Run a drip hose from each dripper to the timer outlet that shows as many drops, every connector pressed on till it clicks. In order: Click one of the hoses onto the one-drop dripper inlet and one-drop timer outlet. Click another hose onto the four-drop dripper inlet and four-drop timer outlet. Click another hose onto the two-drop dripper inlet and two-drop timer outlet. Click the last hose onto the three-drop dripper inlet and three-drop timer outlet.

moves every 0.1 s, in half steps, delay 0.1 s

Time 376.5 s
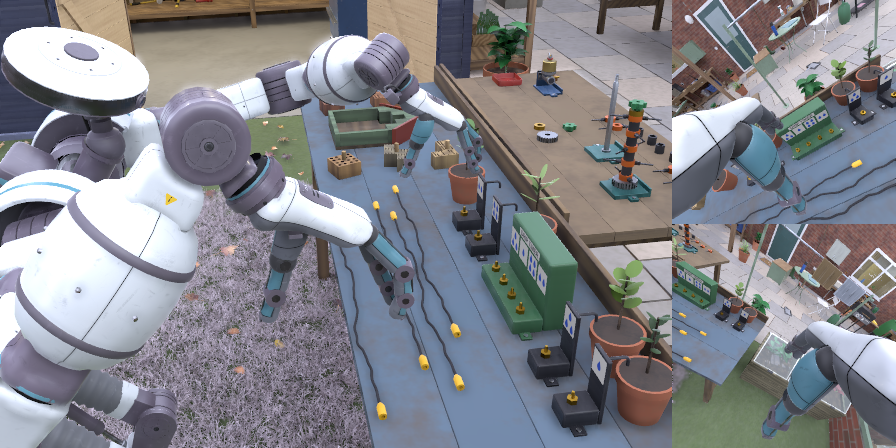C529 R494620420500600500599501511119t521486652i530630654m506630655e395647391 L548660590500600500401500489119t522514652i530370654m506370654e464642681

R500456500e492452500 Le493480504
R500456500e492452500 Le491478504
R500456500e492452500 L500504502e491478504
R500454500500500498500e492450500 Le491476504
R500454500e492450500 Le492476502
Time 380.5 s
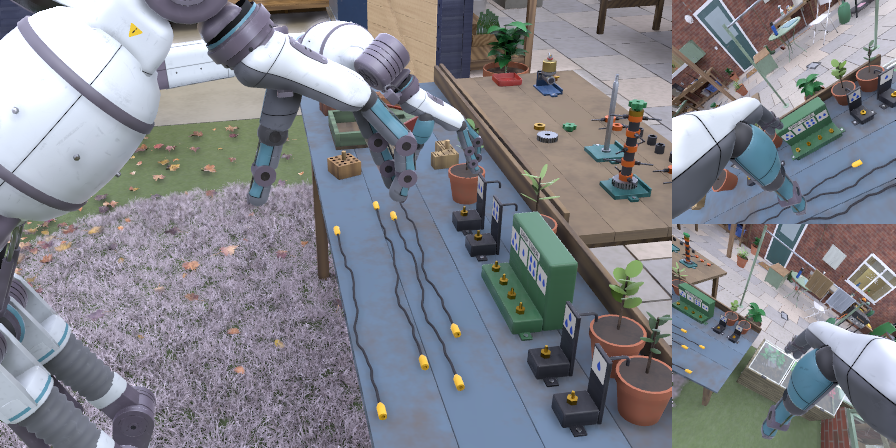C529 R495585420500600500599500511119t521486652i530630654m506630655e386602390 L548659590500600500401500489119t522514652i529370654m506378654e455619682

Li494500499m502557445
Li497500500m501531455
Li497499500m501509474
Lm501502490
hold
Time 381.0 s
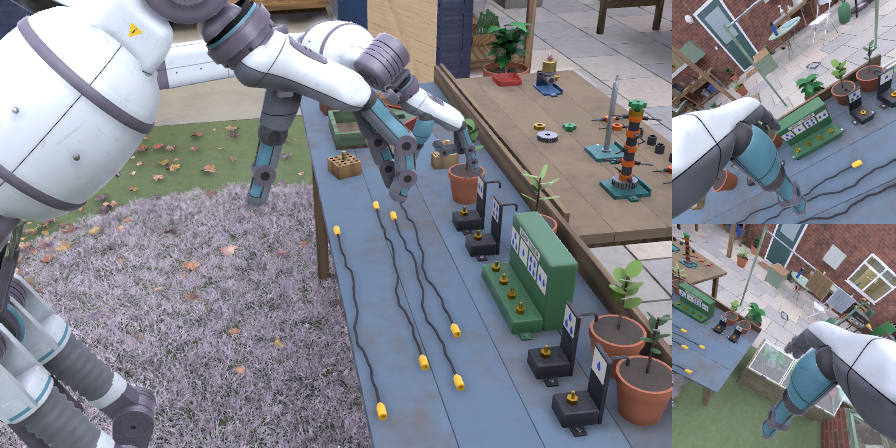C529 R495584420500600500599500511119t521486652i530630654m506630655e386602390 L548659590500600500401500489086t522514652i522370653m508445596e455619682

hold
Ri498500500m500488500
Ri495500500m500458491
Ri493500499m501433464
Ri494500499m503442446
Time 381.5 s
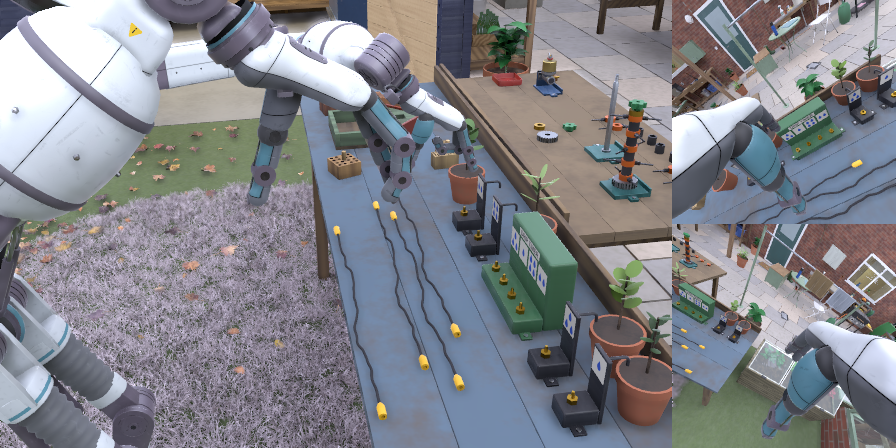C529 R495584420500600500599500511108t521486652i526629653m506599650e386602390 L548659590500600500401500489085t522514652i521372653m508445593e455619682

Rm501470455
Rm501494477
Rm501498490
hold
hold
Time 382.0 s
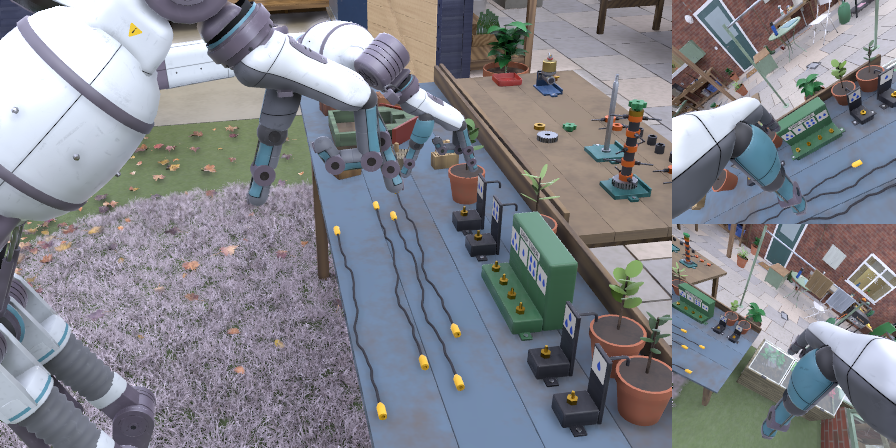C529 R495584420500600500599500511086t521486652i522629653m508555595e386602390 L548659590500600500401500489085t522514652i521372653m508445593e455619682

hold
R500502500m500500499
R504514502498500502500
R507538507495502506500
R513568513493502507500
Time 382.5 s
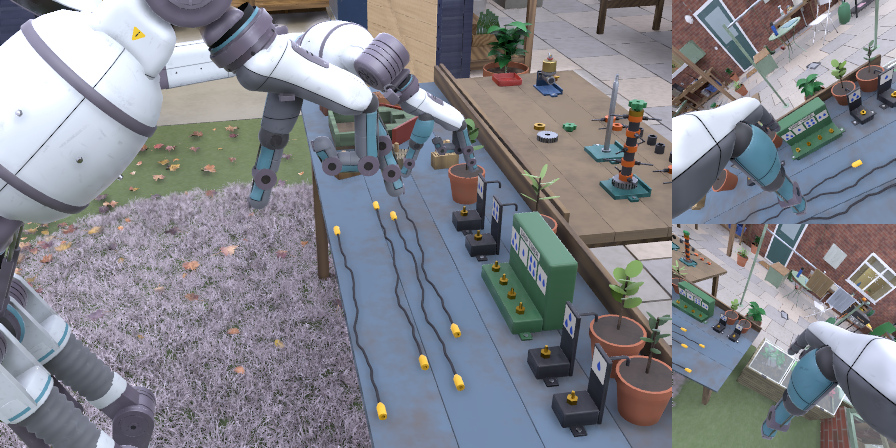C529 R495588420498600498599502511085t521486652i522629653m509554593e386603390 L548659590500600500401500489085t522514652i521372653m508445593e455619682

R518592520489502509500
R523610533485502508500e530562503
R523618549483500508500e536576506
R523620567481496506500e547578513
R521620581479494506500e547576515
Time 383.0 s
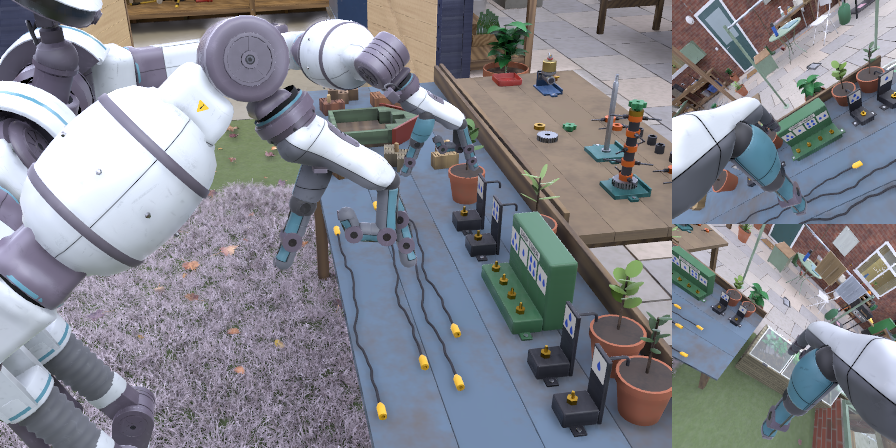C529 R500618431491598484599511510085t521486652i522629653m509554593e395622392 L548660590499600500401499489085t522514652i521372653m508445593e455620682

R518600590480494500500e552570522
R514592596482492498500e556570526
R510572596484490496500e552560526
R506556589487490495500e548550525
R502540575491492493500
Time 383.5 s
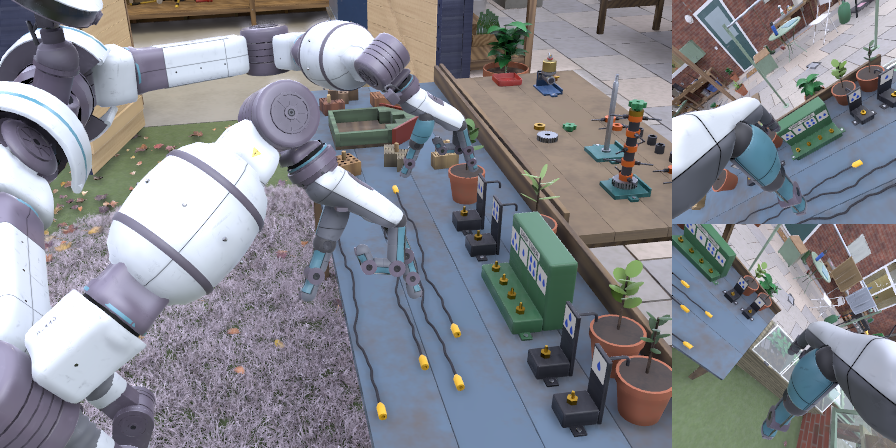C529 R504640455495594468598510516085t521486652i522629653m509554593e409639398 L548659590500600500401500489085t522514652i521372653m508445593e455619682

R500528556494494495500
R499514532496496498500
R499506512
hold
hold
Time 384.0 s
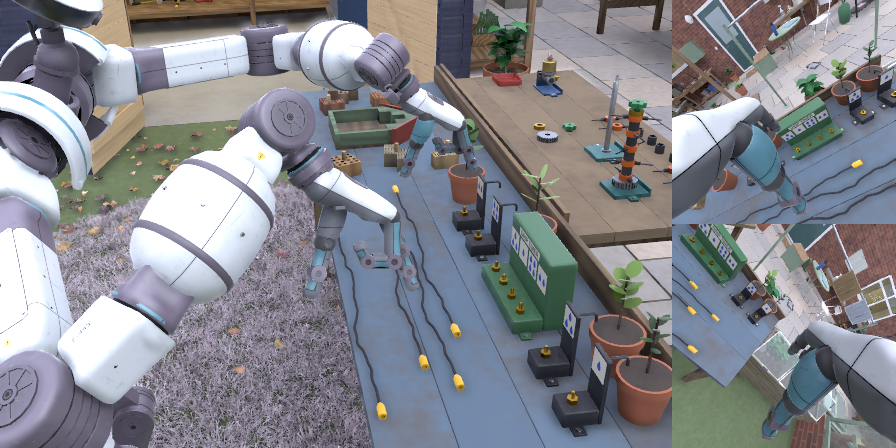C529 R504644463498593464598509518085t521486652i522629653m509554593e413643401 L548659590500600500401500489085t522514652i521372653m508445593e455619682

hold
R502500500
hold
R500500500
hold
hold
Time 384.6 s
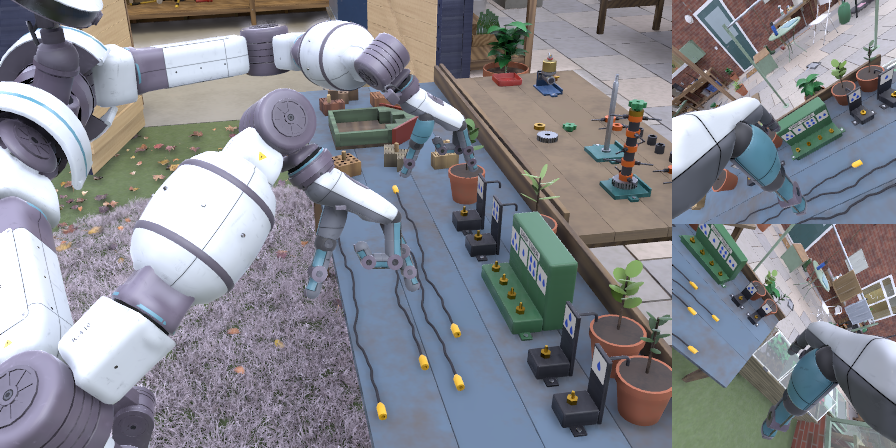C529 R504644463498593464598509518085t521486652i522629653m509554593e414643401 L548659590500600500401500489085t522514652i521372653m508445593e455619682

hold
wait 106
R501512508500500498500t500501500i500492502 L490508515504500500500t500499500i500502500
R504526517498500498500t500504501i500488502 L478518532506500501500t500495501i500505501
R505540525496500498500t500508501i500486501 L467528547508500501500t500492501i500507501
R507548531496502498500t500510501i500488500 L460534558512500501500t500491501i500506499e465504543
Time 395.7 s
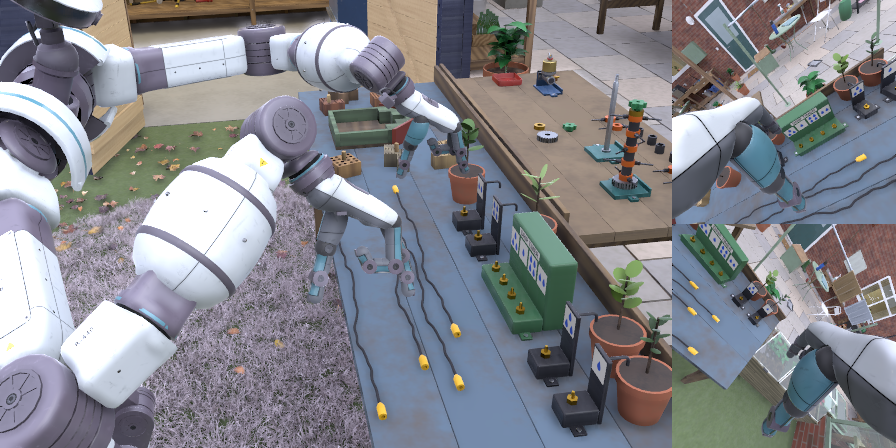C529 R505649466500593463598507518075t522490653i522617655m509554593e414645402 L544663596500600504401500489075t522509653i522382656m508445593e452620687

R506558535496502498500t500511500i500490500 L454542568514500502500t500490500i500506498e458504550
R508564539494502495500t500510500i500490499 L450544571514498502500t500490500e454506551
R508570541494502495500t500510500i500490493 L448548573514498502500t500489500i500505499e452512551
R510568541494500495500t500510500i501490488 L450544573516500502500t500489500i500507500e450508549
R510570541494500495500t500510497i502491484 L450548573516500502500t500490497i500509496e451510545
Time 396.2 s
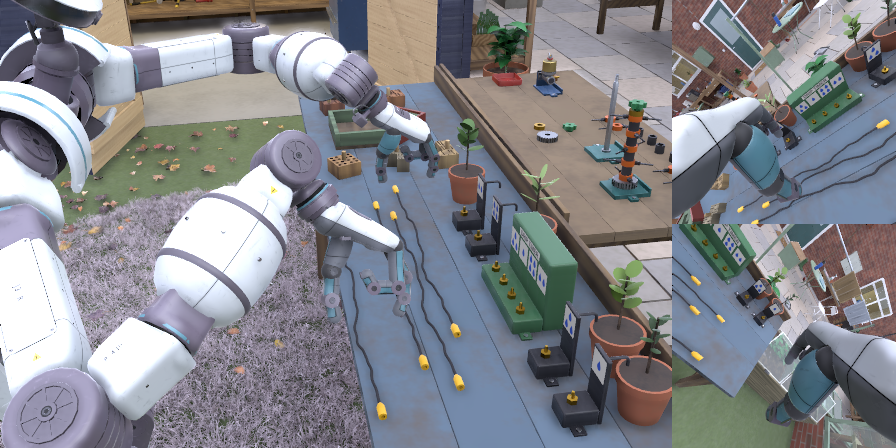C529 R507666476502591459599505516049t522507653i522599647m509554593e418656407 L531675616499599517401501489054t522492653i522392654m508445593e439623700

R510570541494502495500t501511491i503491488 L450546573516500502500t501490490i501510490e449508545
R508574539494502495500t502511483i502491493 L448550573516500502500t502489483i502510485e447510543
R508572539494502495500t502509483i502491498 L450550573516500502500t502491484i503509485e447510541
R508572537496502496500t501508489i501495500 L450550571514498502500t501493490i502509491e448510537
R508574537496502496500t500509496i500496500 L450554571514498502500t500493496i501509497e448512533
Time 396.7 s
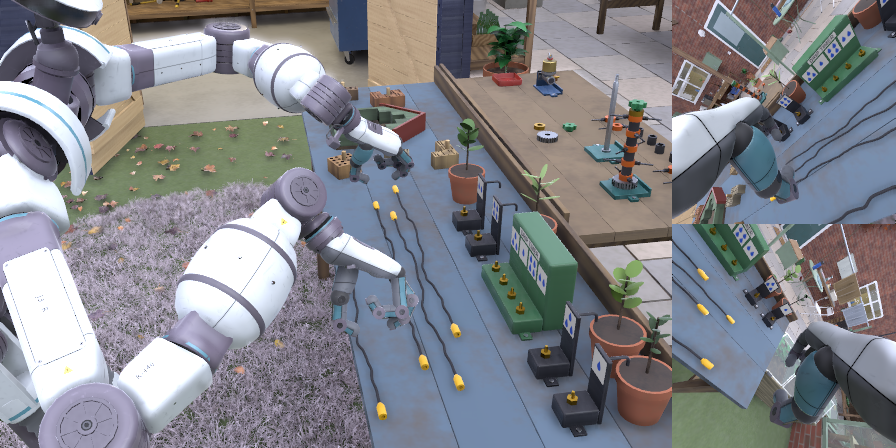C529 R510686486505589455599502514025t524524634i526585635m509554593e421668415 L517688636499595531401502489028t524476635i525409636m508445593e424626712

R508572535494502495500t500510499 L452550571516500502500t500492498e446510532
R508576535494502495500t500499502i500496499m500500499 L450556569516500502500t500492500i501505500e449512529
R508576535494500495500t501509497i502486495m500500497 L452560569516500502500t500502500i500503498m500500499e449514527
R507576533494500495500t500500499i500500501m499500500 L454558568516500502500t501491496i502514494m500500497e451512525
R505576529494502495500t500503499i499504501m500500501 L455562566514498502500t500501500i500501500m500501500e453514521
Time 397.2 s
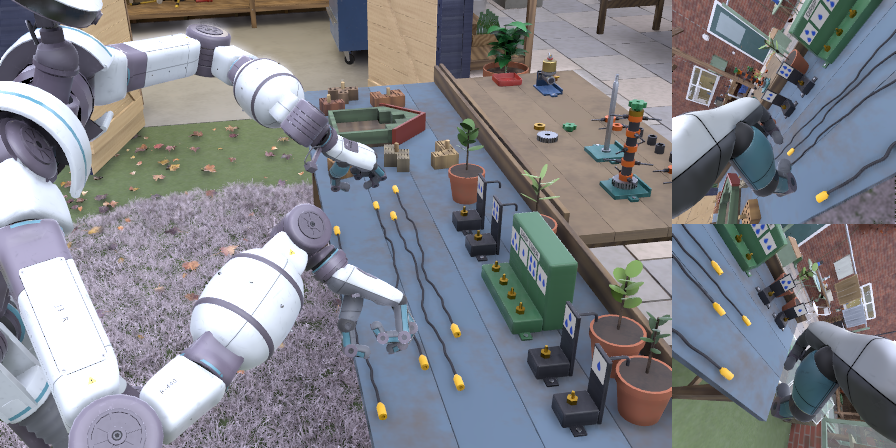C529 R512706496507587451599498512010t525535632i527575633m508554591e422680423 L504703656498590544401503489016t524468633i526420633m508445592e410629720

R505576525494502495500 L455566562514498502500t500498500m500500501e458514518
R504574519 L460572556514500500500
R503572512498500498500 L467578549512500501500
R501560506 L478576532506500501500
R500550502 L490568515
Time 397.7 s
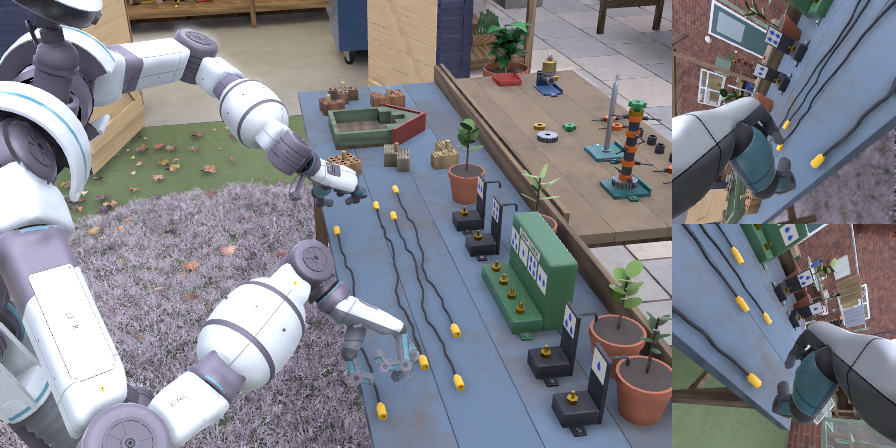C529 R513725500509585448599497511014t524534633i526582635m509554593e419688429 L494722670497585553401504489015t524466633i526418635m508445593e401634723

R500538498 L498556504e509516493
R500528500 L500540500
R500514500 L502520500
hold
hold
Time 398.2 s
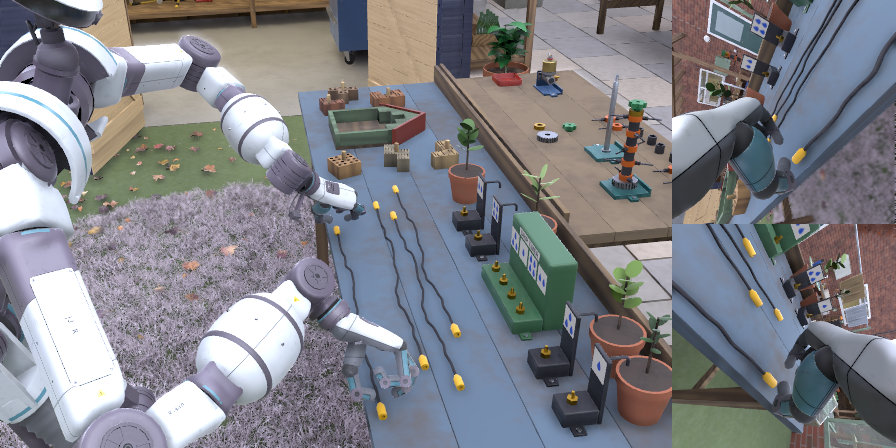C529 R513731500509585448599496511014t524534633i526582635m509554593e418690430 L494731671497585553401504489015t524466633i526418635m508445593e402637722

R500500500
hold
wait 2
R498512502 L498514498
R496526502498498500500 L496528498
R496534502e494504499 L494536497
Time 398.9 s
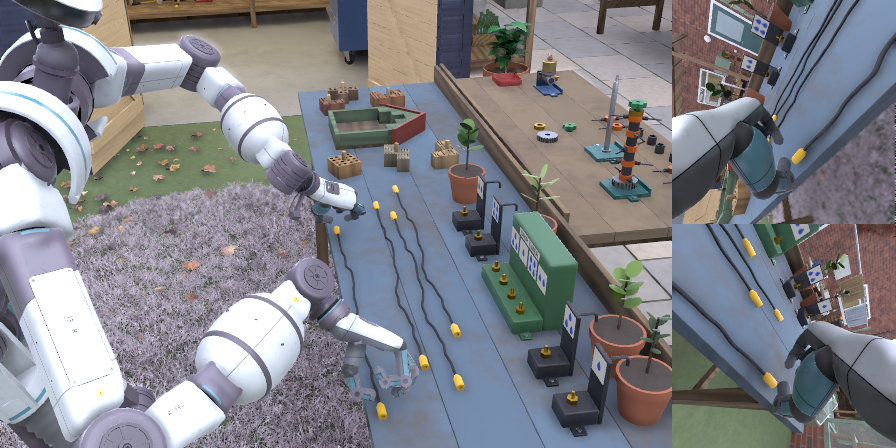C529 R513733500509585448599496511014t524534633i526582635m509554593e417691430 L493733670497585553401504489015t524466633i526418635m508445593e403639721

R498532502e494502499 L496532498
R500528500e494504499 L498530498
R498524500 L500524498
R498514500 L500514500
hold
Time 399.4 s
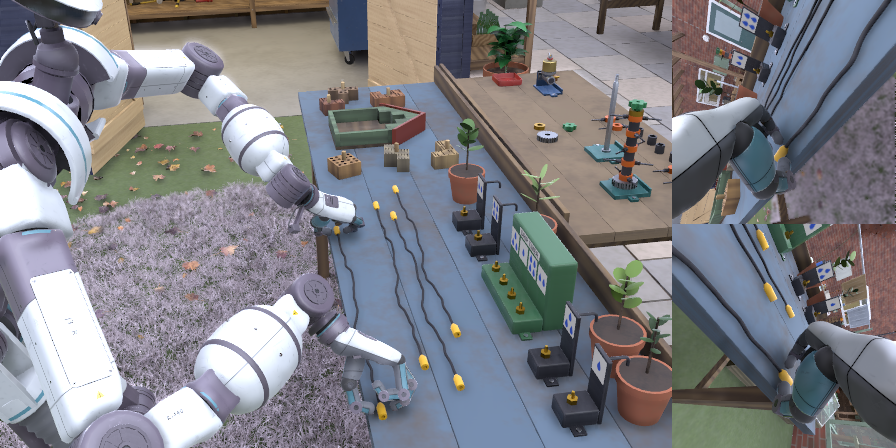C529 R512740500509585447599496512014t524534633i526582635m509554593e416692430 L493740670497585553401504489014t524466632i526418635m508445593e404642720

R500504502500498500500 Lt501500501
Ri500500501 Li500500501
R500504500t501500501
Rt501501501i500499501 Lt501499501i500501501
R500502500t501504500i501495500 L500502500t500496501i500504501
R500500500 L500500500i501505500
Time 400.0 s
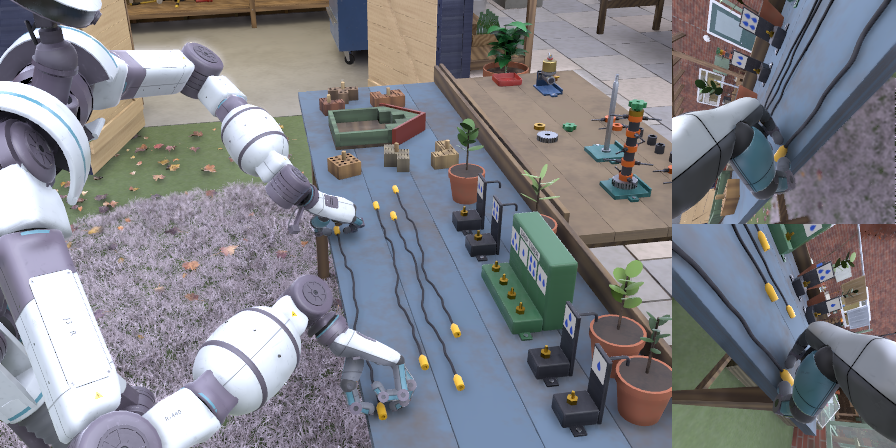C529 R512740501510585448599496513013t524535633i526582635m509554593e416692430 L493740670498585553401504489014t524466633i526418635m508445593e404642720

Ri500495500 Li501505500
Rt500502500i500495500 Lt501498500i501506500
hold
Rt500502500i501495500 Lt500498500i500505500
Rt500503500i501495500 Lt500497500i501505500
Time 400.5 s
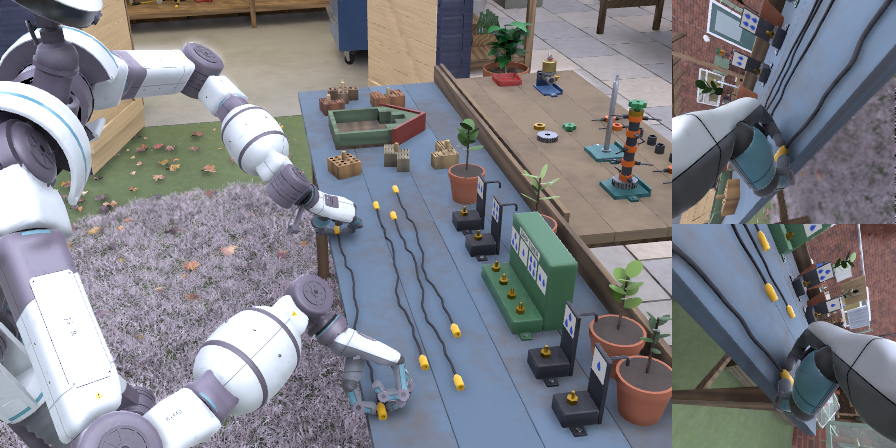C529 R512740500510585448599496513005t524539633i527575635m509554593e416691430 L493740670498585553401504489006t524461634i527425636m508445593e404642720

Lt500497500i501505500
Rt500501499i500499499 Lt500500499i500501499
Rt501506497i501494497m500500497 Lt501496497i501504497m500500498
Rt501510495i502490494m500499496 Lt501491495i501509495m500501496
Rt501511495i502489494 Lt501488494i502512494
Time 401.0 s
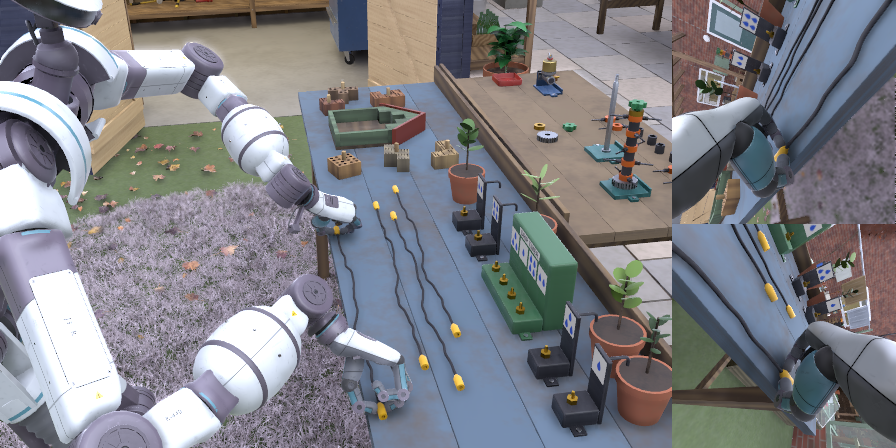C529 R512740500510585448599496513002t524541632i527572635m509554591e416692430 L493740670498585553401504489002t524459633i527428635m508445592e404642720

Rt501512495i502488494m500500496 Lt501490496i502510496m500500496
Rt501511496i502489495m500500496 Li502509496m500500496
Rt501507498i501493497m500500496 Li502510495m500500496
Rt501506498i501494498m500500496 Lt502488495i502511494m500500496
R500498500t501508497i501492496m500500496 L500498500i502512494m500500496
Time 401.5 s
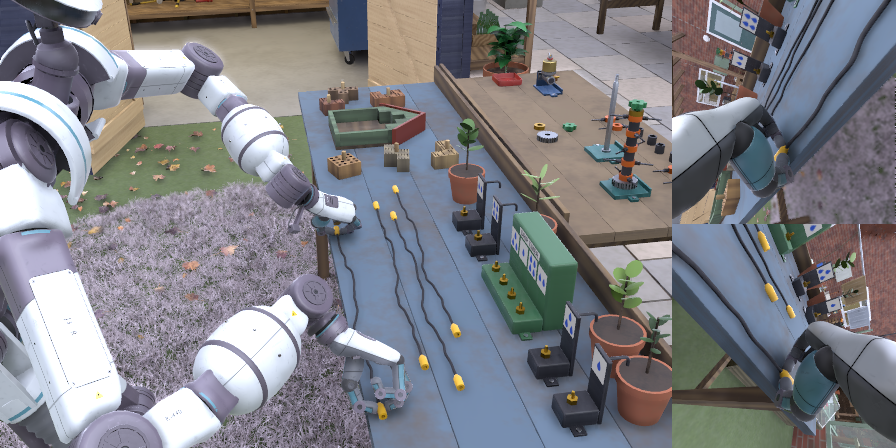C529 R512740501510585448599496513001t524541633i527572635m509554585e416691430 L493740670498585553401504489001t524459633i527428635m508446585e404642720

R500480498502502500500t501506497i501493497m500500496 L501482494t502487495i502513494m500500496
R500458496504502498500t501505498i501494497m500501497 L502460486t501489496i501511495m500500496
R501438492513508491500m500501498 L502436480491494493500t501493497i501507496m500499497e493476509
R501428488522514486500m500502498 L500420478482486484500t501494498i501506497e482472514
R501420488526518485500 L503412474478482480500t501493497m500499499e478474514
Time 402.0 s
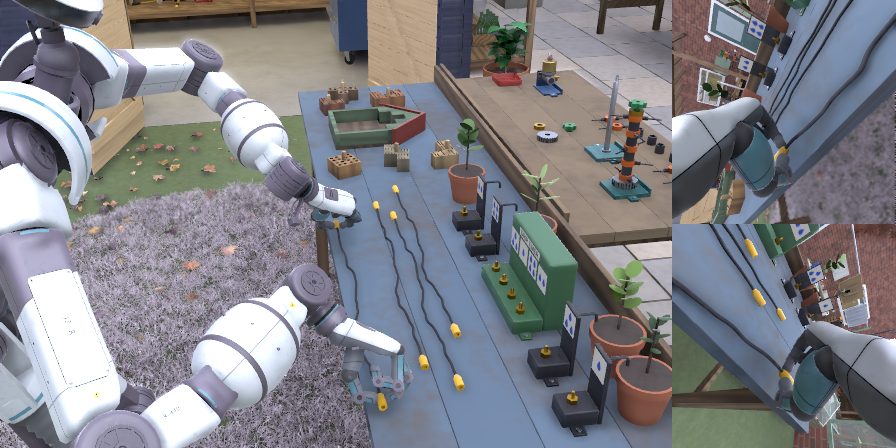C529 R512730500511588453599491508002t524541633i527572635m509555580e414689427 L493730667499587549401507486002t524459633i527429636m508445579e402637722

R503418490526518485500 L505410470478482478500e483478510
R505422488526518485500 L509414469476482477500t501492497i501508496e487482509
R507426489528518485500t501506498 L514418465476484479500t501493497i501507496e495486506
R511422487528518485500t501505498 L520418464476482479500t501492497i501508496e504488500
R516422486526518485500 L522418462476482479500t501494498i501506497e510490497
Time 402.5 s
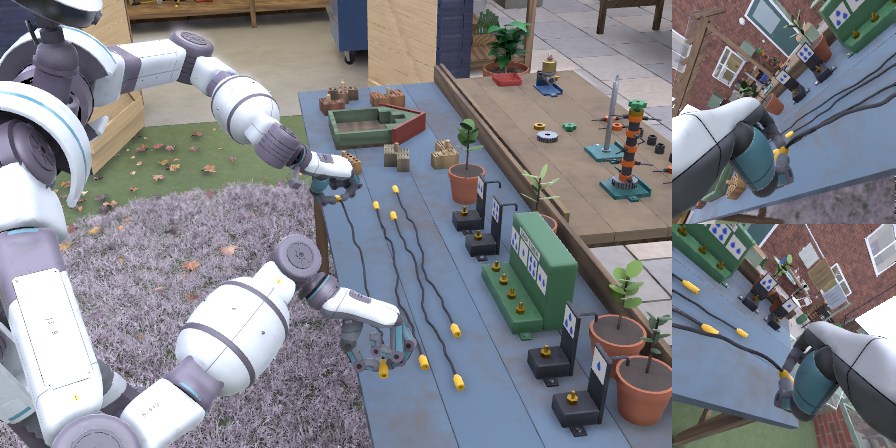C529 R514709498519595475597478487002t524541633i527572635m509556578e412685422 L496706657512595529408522466002t524459633i527429636m508445579e399632724

R519426488526516485500 L527424459478482478500e521494492
R523430488526516485500 L531430455478482478500e529498491
R530428487526518483500 L537432454476482477500e538500484
R536434486528518485500 L543440452476482479500t501493497e544504481
R544438487528518485500 L550444449476482477500t501492497i501508496
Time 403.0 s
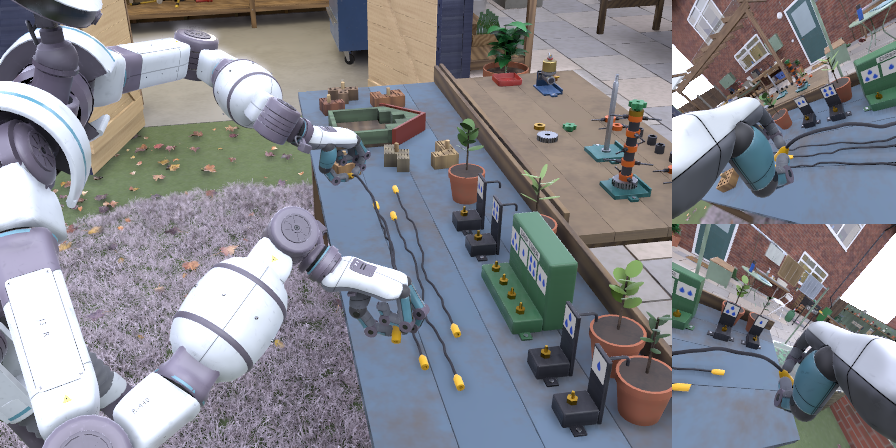C529 R521689495530595495589470465003t524541633i527572635m509556578e413686423 L505686645528595511421529446002t524459633i527429636m508445579e407632721

R548444487526518483500e516510520 L552450447476482477500t502491496i502509495
R554452488526518483500 L556460446478484478500t502489495i502510494
R560458486526518483500t501507497i502493496 L560466444478482478500t502488495i503511494
R566468487526516483500t501508497i502492496 L564474445476482477500t502487494i503513493e563524455
R570474487528516483500t501510496i502490495 L568478445476482477500e561524452
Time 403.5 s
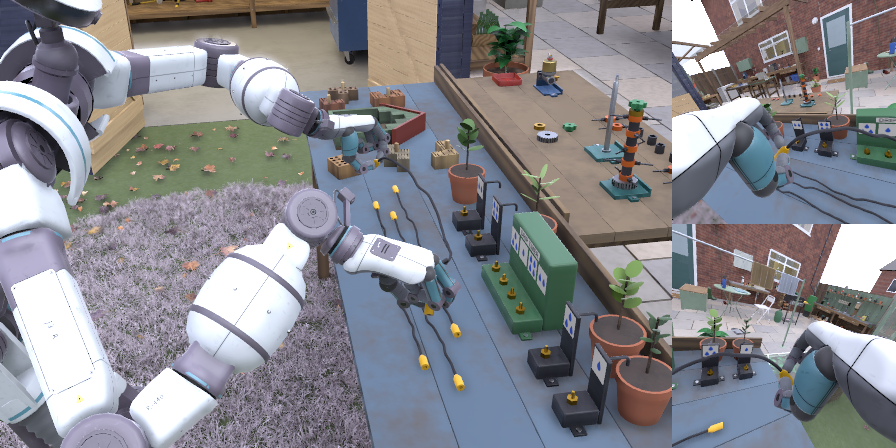C529 R536675492544589513577470443002t524541633i527572635m509556578e418690431 L521674629546589497439530427001t524458633i528429636m508445579e424637710

R572484488528518483500t501511495i501489494 L568486445476482477500t502487494e560530446
R572490488526518483500t502512495i502488494 L570494445476482477500e559536442
R574500490526518483500 L570498445478484478500e555538440
R574510490526518483500 L570504445478484476500e553540435
R571522492526518483500 L572514445477482475500e550544431
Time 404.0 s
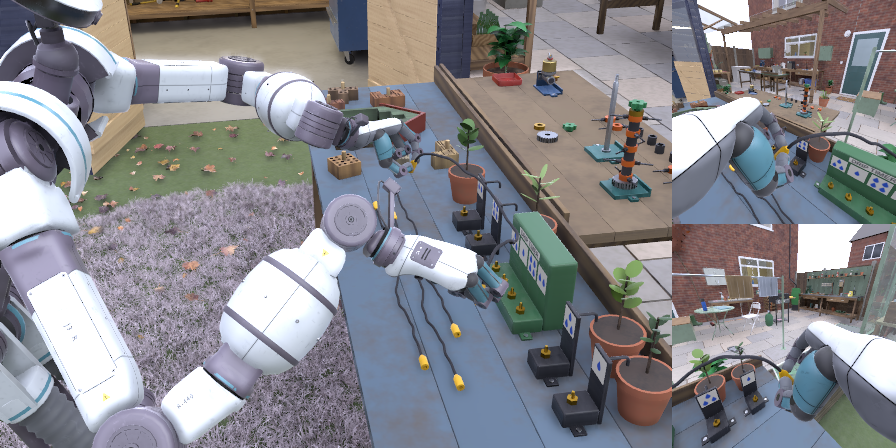C529 R557671490559576526562477425002t524542633i528571635m509556578e425698444 L541671614564576488457522412001t524458633i530429636m508445579e439646694

R567532491526518483500 L570526445476482477500e544548428
R561544493526518481500 L568536449477482475500e536552427
R553558494528518481500 L561550454477482475500e528556429
R543570497528518483500 L554566462476482477500e518568429
R534574498526518483500 L548576467478484478500e498596425
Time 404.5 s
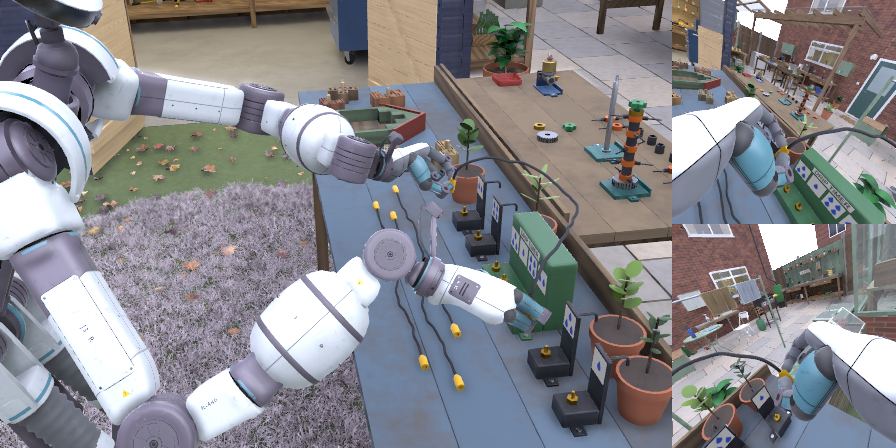C529 R574681488574558533546491412002t524542633i529571635m509556578e425708460 L560679600581557485476508403001t524458633i530429636m508445579e449661675

R528584501520516486500 L537590476486488482500e476618425
R522590500515512490500 L530598485493494489500e462620427
R516598502 L521604494e455606437
R512602503 L512608499
R508590501500502498500e482516520 L508596501500500498500e471552469
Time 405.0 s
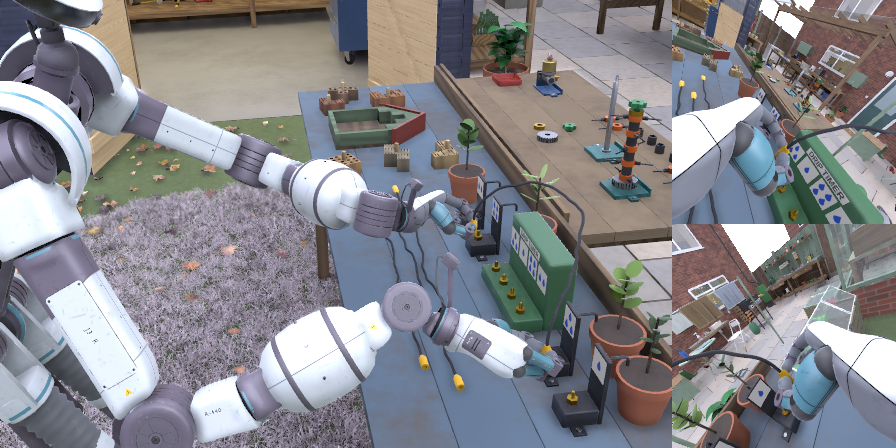C529 R581704487582547533537500407002t524542633i529571635m509556578e420716472 L569704595587548486484500401001t524458633i530429636m508445579e440688657

R506578503e486512515 L506582503e469550467
R504558500t502508496i500491495 L502564502
R502540500t501504498i499495497 L500544502
R500520500 L500522502t503489495i500512493
L500508500t503493498i499509496
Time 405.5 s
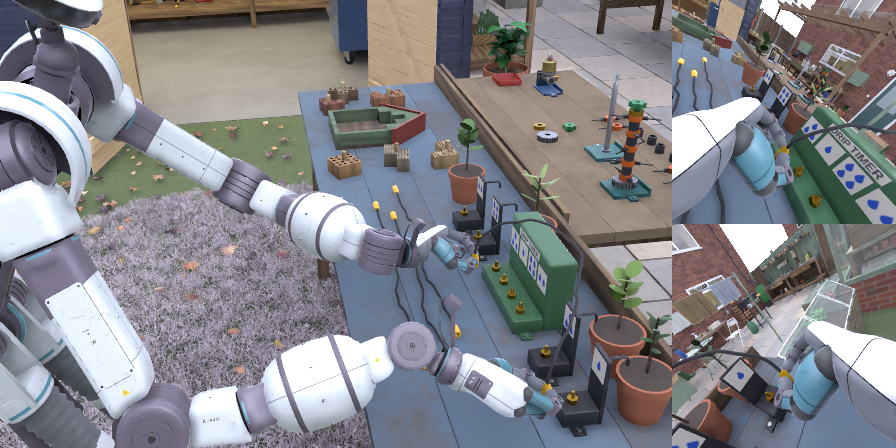C529 R583721488583546532536500407002t525541633i527571635m509556578e417718475 L571721595587547486484500401001t524458633i529429636m508445579e436696652

Lt503494498i499507496
Li500507497
R500502500 Li501506497
hold
hold
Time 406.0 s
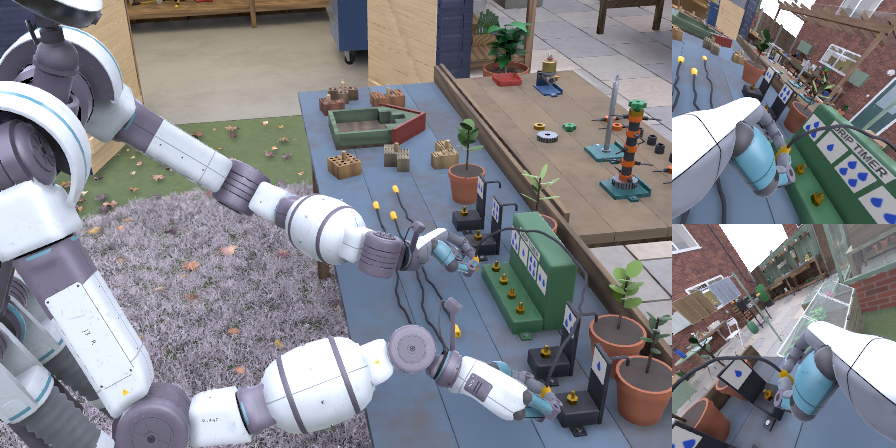C529 R583721488583546532536500407002t525541633i527571635m509556578e417718475 L571722595587547486484500401002t526459634i527429636m508445579e436696652

hold
hold
hold
hold
hold
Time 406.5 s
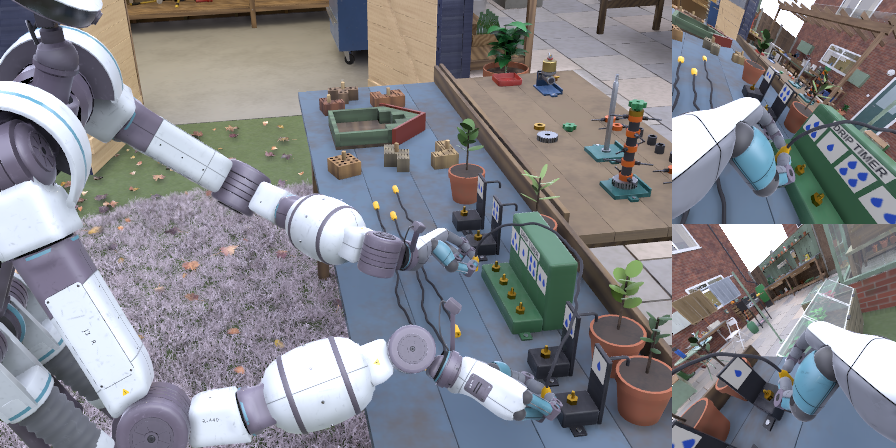C529 R583721488583546532536500407002t525541633i527571635m509556578e417718475 L571722595587547486484500401002t526459634i527429636m508445579e436696652

R513500507 L515498496502500498500
R529500515500500498500 L529498491
R538500522502500496500 L539498488502500496500
R542502523502500496500 L543500489504498496500
R542500525e538488524 L544500487t500493497i501507496e530482465
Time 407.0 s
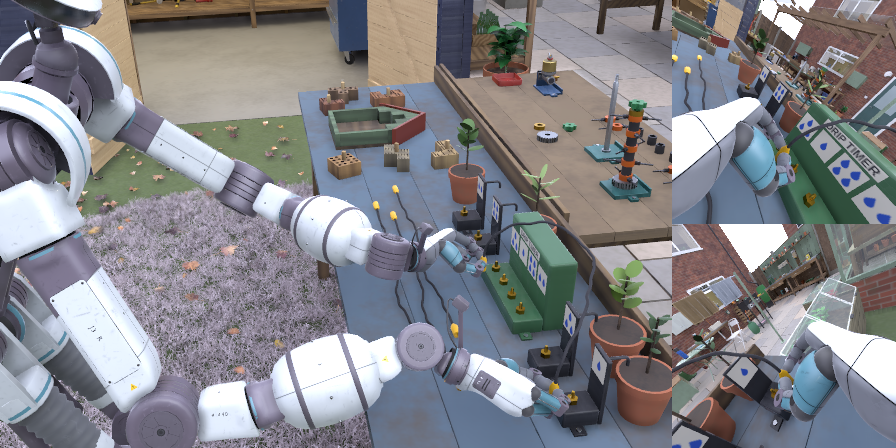C529 R589721491583545532536500407002t525541633i527571635m509556578e423717481 L578721593588545487484502401002t526459634i527429636m508445579e440694645

R540498522500500498500t501506498e536486522 L541498488502500498500t500491497i501508496e529480469
R530504517t501507497i501493496e528488521 L533500491t501490496i502510495
R521506512t501505498i501495497e518492516 L523504494t501489495i502511494
R512502505e509496507 L510502497t501487494i502512493
Lt501491496i502509495
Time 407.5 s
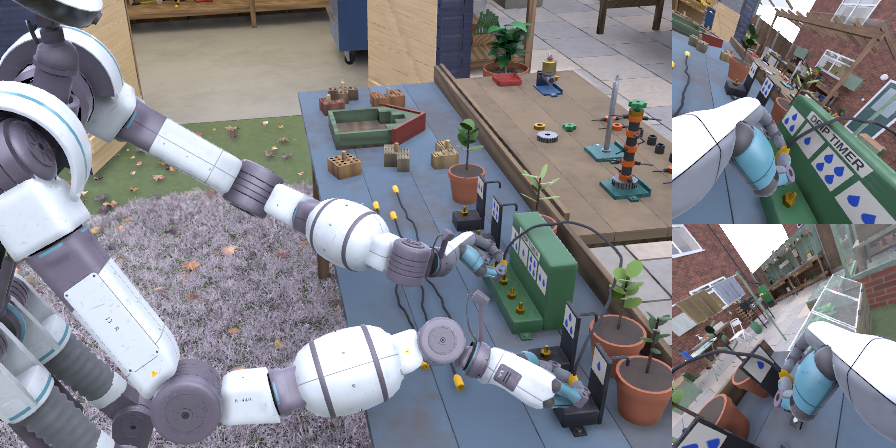C529 R598722496584544533536500407002t525541633i527571635m509556578e430714485 L587722591589545488485504401002t526459634i527429636m508445579e445691639

R498500500i501495498 Lt500494497i501506496
hold
Li501507497
hold
hold
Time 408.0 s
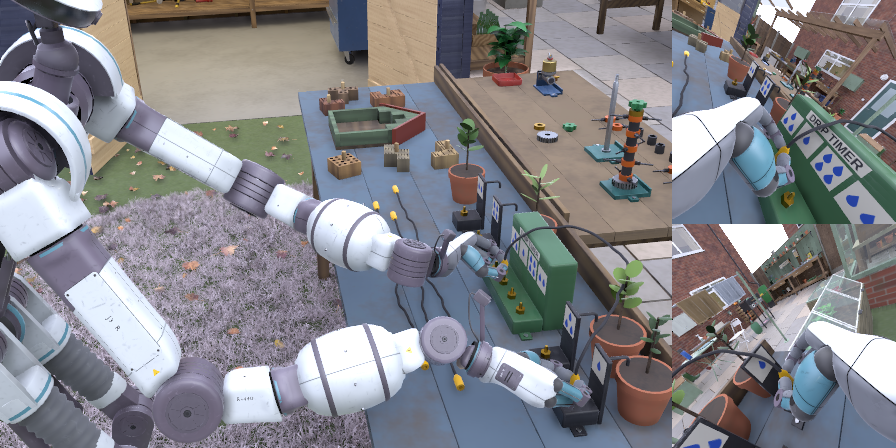C529 R598722496584544533536500407002t525541633i527572635m509556578e430714485 L587722591589545488485504401002t525459634i527429636m508445579e445691639

hold
R500502500 L502502500496500500500
R500506498 L502504500494500499500
R500508498 L502506498
R500508500 L500508498
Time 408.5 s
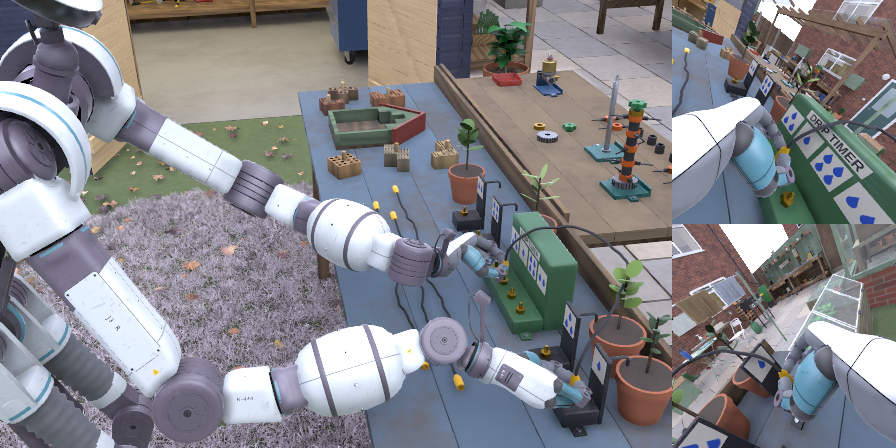C529 R598723496584544533536500407002t525541633i527572635m509556578e430714485 L587722591589544487485501401002t525459634i527429636m508445579e445691639

R500508500 L500508500
R500508500 L500508500
R500506500 L500506500
hold
Lt501492497i502508496
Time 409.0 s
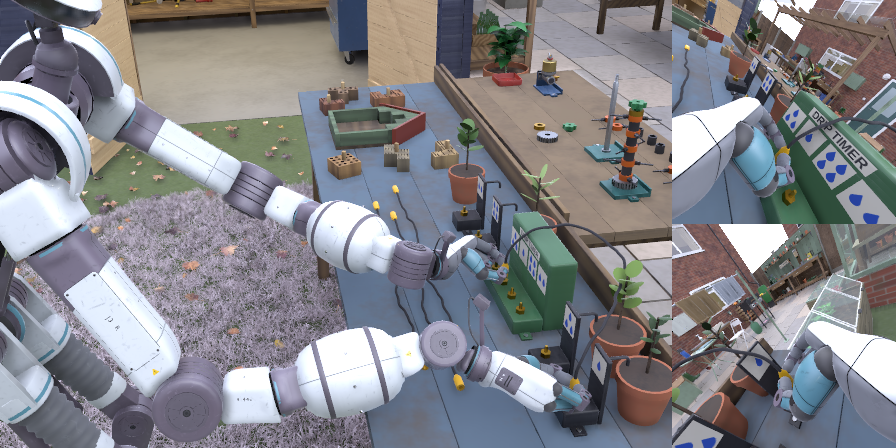C529 R598724496584544533536500407002t525541633i527571635m509556578e430714486 L587724591589544487485501401002t525459634i527429636m508445579e445692638

Rt501507498i501494497 Lt501490496i502509495
R500504500t501509496i502491495 Lt501487495i502512494
R500508500t502514493i503487492m500500501 L502508500t501482491i503517490
R502516500t502517491i503484490 L502516500t502479489i504519488
R502520500t502519490i503482489 L500522500
